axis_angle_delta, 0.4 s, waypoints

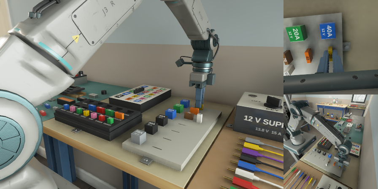R 660 -88 39, 0 -1 -100, 100 1 0, 8. Base. Camera -12 -294 275, 79 54 -29, 57 -82 0

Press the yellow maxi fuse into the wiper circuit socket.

position: -0.3 0.4 3.0; rotation: 0.88 -0.15 -0.45 0.6; gripper: 0.0
base: 0.0 0.0 0.0
